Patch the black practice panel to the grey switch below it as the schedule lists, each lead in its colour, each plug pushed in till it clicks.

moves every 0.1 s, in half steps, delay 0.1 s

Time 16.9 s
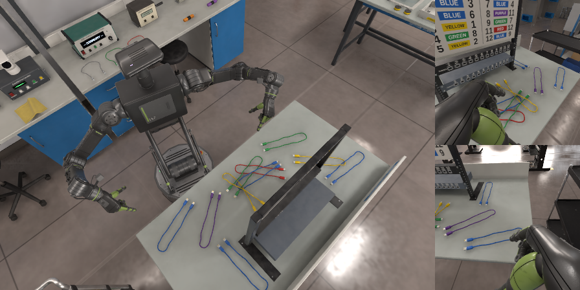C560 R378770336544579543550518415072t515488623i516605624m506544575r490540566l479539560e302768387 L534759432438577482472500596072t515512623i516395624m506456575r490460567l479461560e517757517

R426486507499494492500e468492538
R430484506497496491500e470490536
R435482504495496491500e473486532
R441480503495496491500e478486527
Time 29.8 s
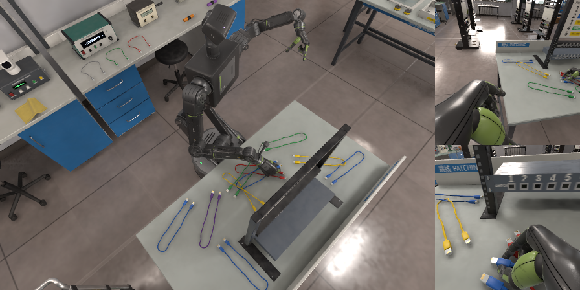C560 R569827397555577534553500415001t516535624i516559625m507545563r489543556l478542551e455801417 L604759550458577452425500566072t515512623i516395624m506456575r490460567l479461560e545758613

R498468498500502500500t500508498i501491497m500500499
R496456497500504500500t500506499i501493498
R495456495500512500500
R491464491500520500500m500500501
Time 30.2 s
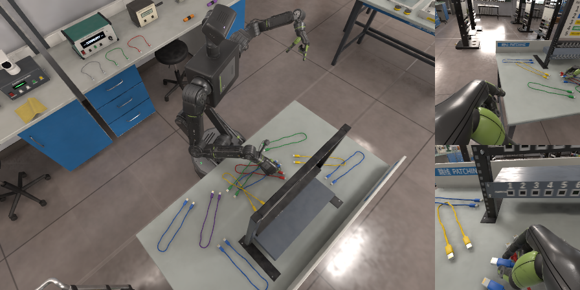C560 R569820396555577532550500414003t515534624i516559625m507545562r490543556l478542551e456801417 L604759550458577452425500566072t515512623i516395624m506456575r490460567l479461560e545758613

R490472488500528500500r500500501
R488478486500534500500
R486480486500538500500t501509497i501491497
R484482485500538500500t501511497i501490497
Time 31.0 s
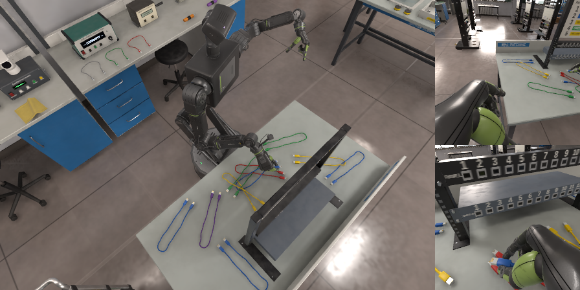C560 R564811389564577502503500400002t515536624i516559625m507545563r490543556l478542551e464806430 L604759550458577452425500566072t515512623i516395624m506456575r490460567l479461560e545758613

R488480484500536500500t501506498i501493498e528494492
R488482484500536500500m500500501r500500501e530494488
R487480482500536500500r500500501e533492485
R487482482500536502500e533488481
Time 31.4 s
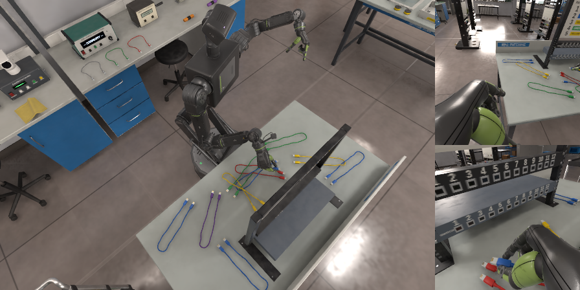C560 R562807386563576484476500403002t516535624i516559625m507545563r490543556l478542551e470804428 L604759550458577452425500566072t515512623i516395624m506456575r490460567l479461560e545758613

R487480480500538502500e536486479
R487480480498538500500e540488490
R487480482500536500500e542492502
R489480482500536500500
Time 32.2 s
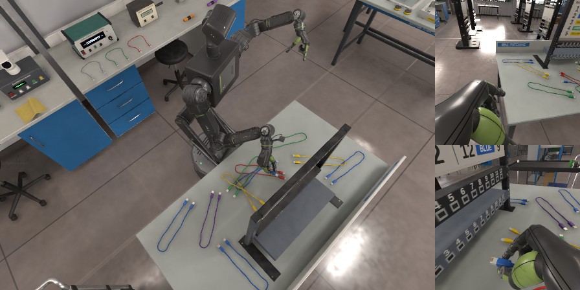C560 R557800376546576455430500429002t516535624i516559625m507545563r490543557l478542551e487799427 L605759550458577452425500566072t515512623i516395624m506456575r490460567l479461560e545758613

R528510460500508500500
R535516455
R537518455t501509497i501492497
R537516459t501511497i501490497r500500499e527476480
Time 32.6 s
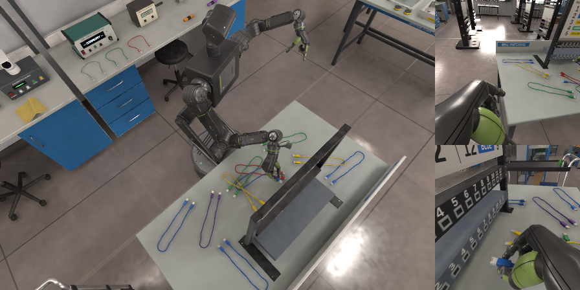C560 R564803367543577452426500433002t516535624i516559625m507545563r490543557l478542551e494795424 L605759550458577452425500566072t515512623i516395624m506456575r490460567l479461560e545758613

R527512468t501512496i501488496
R515506478t501513496i502486495m500500499
R506502489i502487495
Rt501507498i501492497
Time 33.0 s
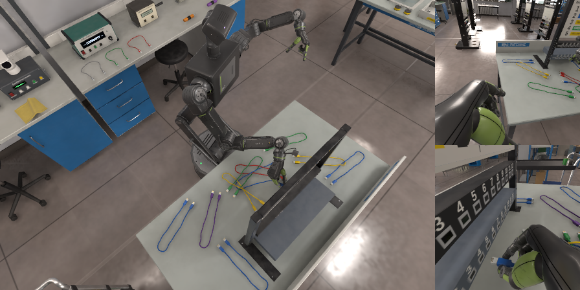C560 R569805361543577452426500433002t515536624i516559625m507545563r490543556l478542551e497792421 L605759550458577452425500566072t515512623i516395624m506456575r490460567l479461560e545758613

Rt501506498i501493498
Rm500500501
R498500500
hold
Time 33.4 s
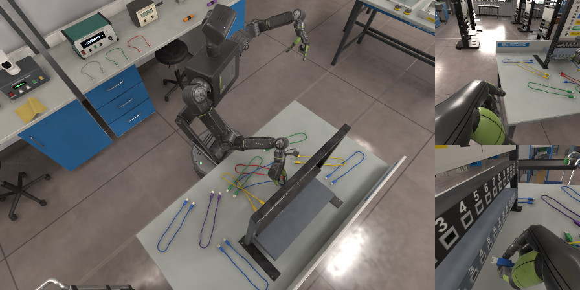C560 R569805360543576452426500433002t515535624i516560625m507545563r490543556l478542551e497792421 L604759550458577452425500566072t515512623i516395624m506456575r490460567l479461560e545758613

R500498498
R505498493
R508498489
R510498487
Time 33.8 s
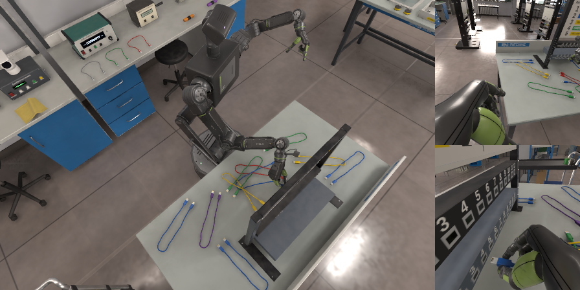C560 R570805360543577452426500433002t515535624i516560625m507545563r490543556l478542551e498791421 L604759550458577452425500566072t515512623i516395624m506456575r490460567l479461560e545758613

R508498489
R503498494
hold
hold
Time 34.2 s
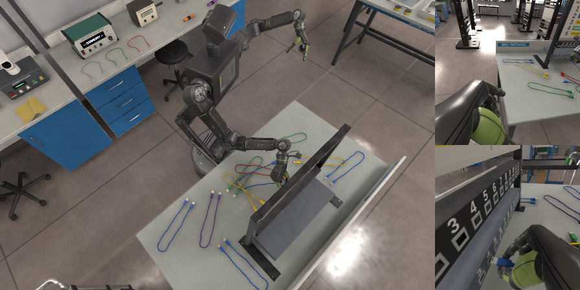C560 R572805358543577452426500433002t515535624i516560625m507545563r490543556l478542551e500790421 L605759550458577452425500566072t515512623i516395624m506456575r490460567l479461560e545758613

hold
hold
R496498497
R494498497
hold
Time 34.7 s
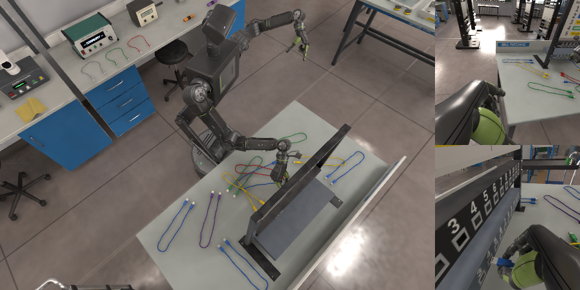C560 R572805358543576452426500433002t515535624i516560625m507545563r490543556l478542551e500790420 L605759550457577452425500566072t515512623i516395624m506456575r490460567l479461560e545758613

hold
hold
R500498498
R503498496
R505496495
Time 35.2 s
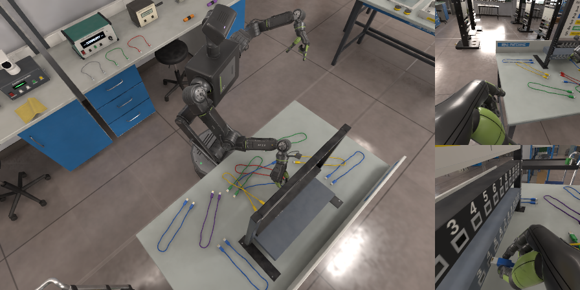C560 R572805357543577452426500433002t515535624i516560625m507545563r490543556l478542551e500790420 L604759550458577452425500566072t515512623i516395624m506456575r490460567l479461560e545758613

R503496494500500500500
R501498496
hold
hold
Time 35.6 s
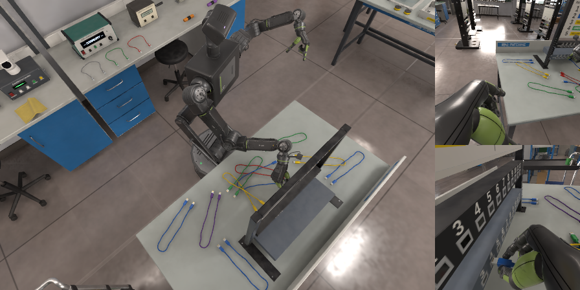C560 R573805357543577452426500433002t515535624i516560625m507545563r490543556l478542551e501789420 L604759550458577452425500566072t515512623i516395624m506456575r490460567l479461560e545758613

R502498498
R505498497t502506499
R505498495t503508498i502490497
R505498495t503509497i502488496
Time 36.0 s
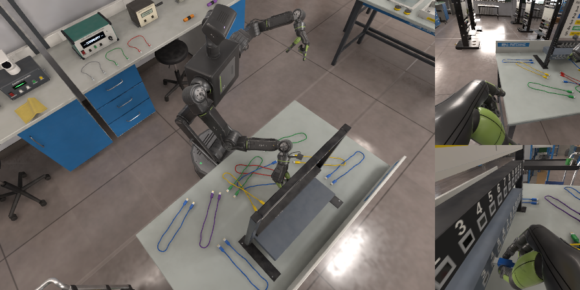C560 R573805356543577452426500433002t515536624i516560625m507545563r490543556l478542551e501788420 L604759550458577452425500566072t515512623i516395624m506456575r490460567l479461560e545758613

Rt504511496i502487495
Rt504512496i502485495m500500499
Rt504514495i503484494
Rt503515495i503483494
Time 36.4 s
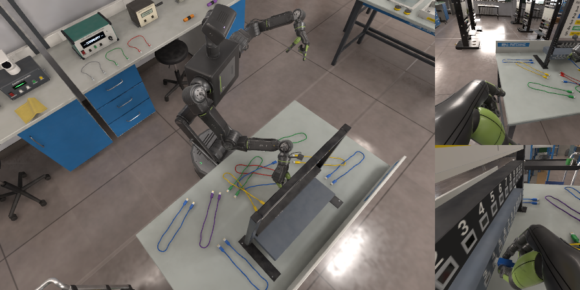C560 R574805356543577452426500433001t516536624i516560625m507545563r490543556l478542551e502788420 L604759550458577452425500566072t515512623i516395624m506456575r490460567l479461560e545757613

hold
R502498498t503517494i503481492
R508498499t505527488i506472486m499500501
R516498498t505529486i506469484
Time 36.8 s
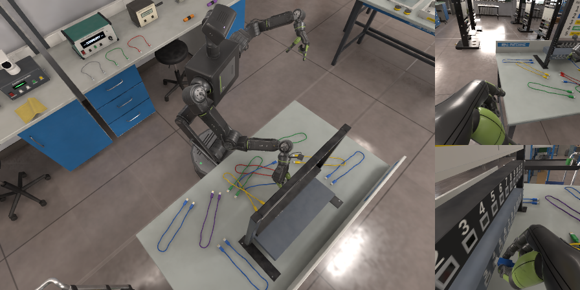C560 R574805356543577452426500433001t515536623i516559625m507545563r490543556l478542551e502788420 L604759550458577452425500566072t515512623i516395624m506456575r490460567l479461560e545757613

R521498497t505530486
R521498495t505528487
R521498493m500500499
R524500491
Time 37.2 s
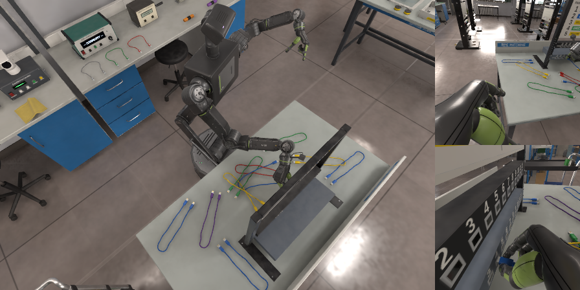C560 R575805356542577452425499434000t514539623i515561625m506545563r490543556l478542551e504786420 L604759550458577452425500566072t515512623i516395624m506456575r490460567l479461560e545757613

R524500489t505527487
R522500491
hold
hold
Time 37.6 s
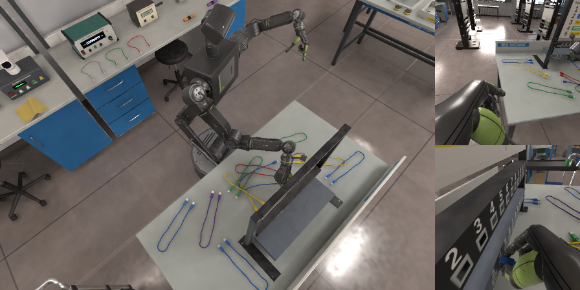C560 R577805355542577452425499434000t513540622i515563626m506545562r490543556l478542551e506785420 L604759550458577452425500566072t515512623i516395624m506456575r490460567l479461560e545758613

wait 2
R509500497
R502500498
R496500497
R492498499
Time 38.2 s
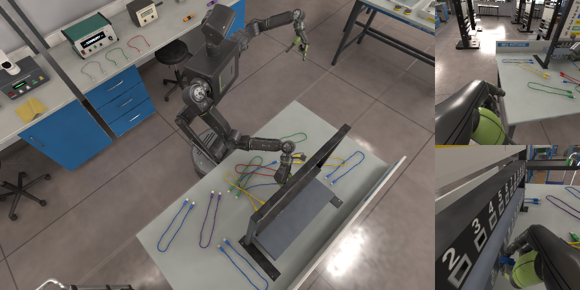C560 R576805355543577452425500433000t514540623i516562626m506545562r490543556l478542551e504786420 L604759550458577452425500566072t515512623i516395624m506456575r490460567l479461560e545758613

R492498499
Rt504527486
Rt503525488i505470486
Rt502519492i503477491m500501500l500500499
Rt501512496i502485495r500501499
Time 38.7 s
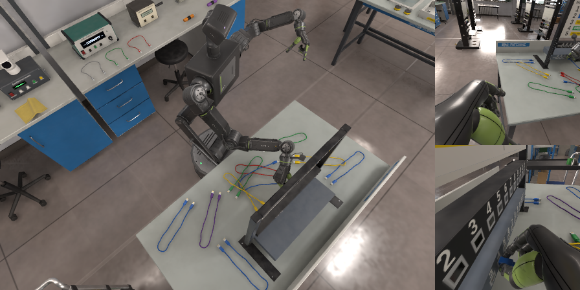C560 R576805355543577452426500433000t514538623i515561625m506545562r490543556l478542551e503787420 L605759550458577452425500566072t515512623i516395624m506456575r490460567l479461560e545758613

hold
hold
R498498498t501514495
Rt501507498i501493498
R498498498t500501500i499500500
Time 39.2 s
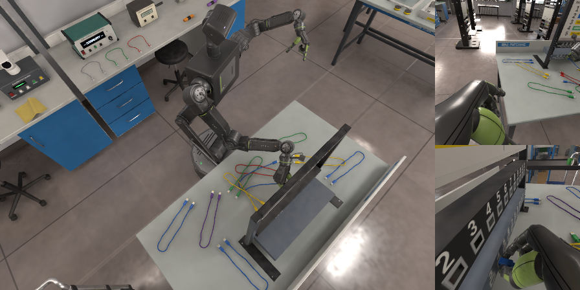C560 R576805355543577452426500433002t514537624i516561626m506545562r490544555l478542550e503787419 L604759550458577452425500566072t515512623i516395624m506456575r490460567l479461560e545758613

Rt500498500i499502500
Rt500497500i499503500
Ri500502500
hold
Ri500499500
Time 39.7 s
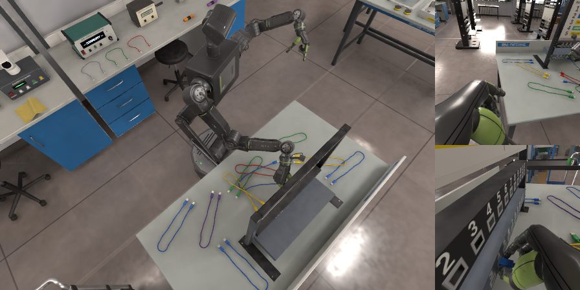C560 R576805354543577452426500433006t514534624i515564626m506546562r490544555l478542550e503787419 L605759550457577452425500566072t515512623i516395624m506456575r490460567l479461560e545758613

Rt501498500m500498503r500500503l501498502
Rm500499503r500499504l501498505
Rt501497501m500500506r500497507l501497505
Rm500500504r500496505l501499505
R498496502m500499508r500498505
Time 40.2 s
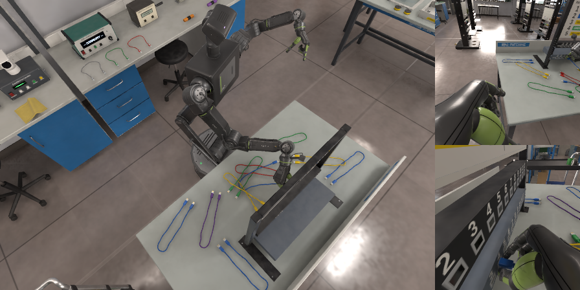C560 R576805354543577452426500433008t515531624i515563626m506544567r490542561l478539555e503787419 L605759550458577452425500566072t515512623i516395624m506456575r490460567l479461560e545758613

R495490503r500499503l500501503
R488480510t500496500i500504500m500500505l500500503
R479470519r500500502l500500502
R467462531
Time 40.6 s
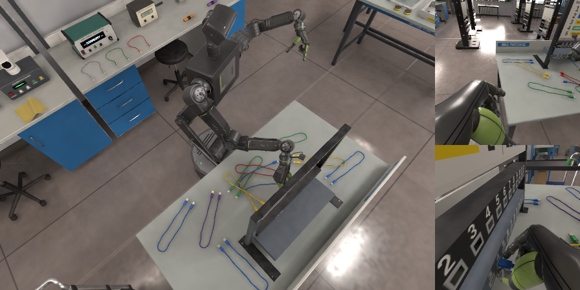C560 R574802356543577452426500433010t515529625i515565626m506543573r490540565l479539559e502788420 L605759550457577452425500566072t515512623i516395624m506456575r490460567l479461560e545758613

R455458546e473522506
R447460555
R445462556
R452470549
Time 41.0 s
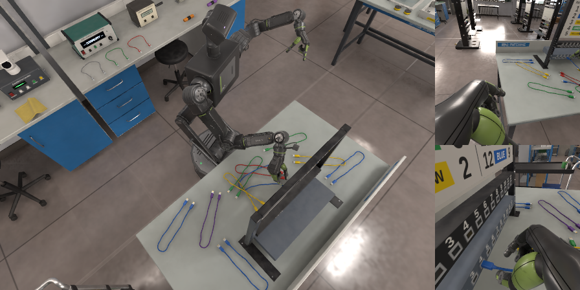C560 R565794367543576452426500433014t515526625i515567626m506544574r490540566l479539559e496793422 L604759550457577452425500566072t515512623i516395624m506456575r490460567l479461560e545758613

R466480535
R481488517
R491496505
R496498499
